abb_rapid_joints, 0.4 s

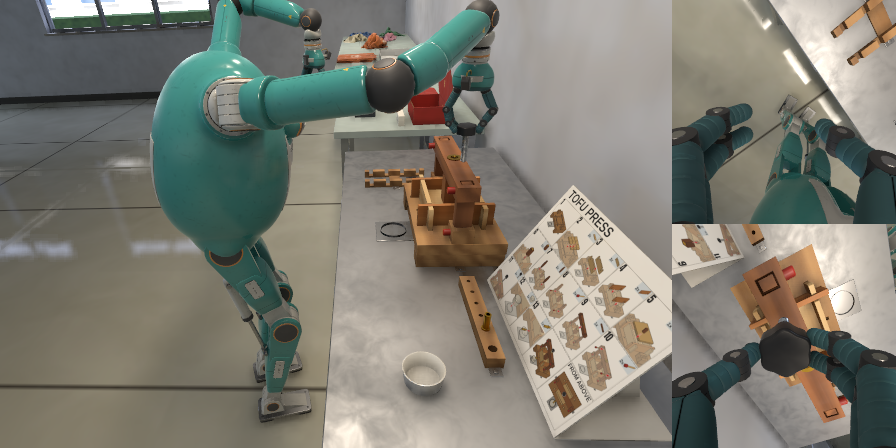R joints 93 61 -58 73 94 -106 -106, 544 -291 1098, 0 1 -100, -76 65 1, 38, tips 0 -28 145, 12 27 147, -12 27 146. L joints -3 126 21 125 -57 75 -20, 310 331 1070, 1 1 -100, 51 -86 0, 56, tips 0 37 146, 12 -36 147, -12 -36 146. Torso joints 481. Base. Camera 0 -1159 1418, 20 84 -51, 96 -26 -5
T_ROB_R: MoveAbsJ [93.1,61.3,-58.3,73.0,93.5,-106.3,-106.3], vmax, fine, tool0;
T_ROB_R: g_MoveTo 37.9;
T_ROB_R: Set_thumb [0.0,-27.8,144.9];
T_ROB_R: Set_index [11.5,27.1,146.7];
T_ROB_R: Set_middle [-11.5,27.4,146.4];
T_ROB_L: MoveAbsJ [-3.2,126.1,20.5,125.0,-57.5,74.9,-19.5], vmax, fine, tool0;
T_ROB_L: g_MoveTo 55.9;
T_ROB_L: Set_thumb [0.0,36.9,145.6];
T_ROB_L: Set_index [11.5,-35.9,146.8];
T_ROB_L: Set_middle [-11.5,-36.1,146.4];
Set_torso [480.9];
Set_base [0.0,0.0,0.0];

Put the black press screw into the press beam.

T_ROB_R: MoveAbsJ [99.9,49.0,-64.1,63.4,94.3,-103.8,-122.3], vmax, fine, tool0;
T_ROB_R: g_MoveTo 23.4;
T_ROB_R: Set_thumb [0.0,-4.3,136.1];
T_ROB_R: Set_index [11.5,7.3,140.7];
T_ROB_R: Set_middle [-11.5,8.6,140.5];
T_ROB_L: MoveAbsJ [-3.1,126.1,20.5,125.0,-57.5,74.9,-19.5], vmax, fine, tool0;
T_ROB_L: g_MoveTo 56.2;
T_ROB_L: Set_thumb [0.0,37.8,145.6];
T_ROB_L: Set_index [11.5,-36.0,146.8];
T_ROB_L: Set_middle [-11.5,-35.8,146.4];
